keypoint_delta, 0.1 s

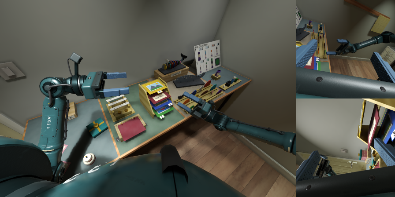R 183 398 388, -81 -17 57, 2 95 32, 110. L -85 224 306, 97 7 22, 23 -14 -96, 110. Base. Head 10 45. Camera 579, 0 71 71, 100 0 0

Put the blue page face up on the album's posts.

R509516496502515529501525489 L500500500 B500500500 E500500
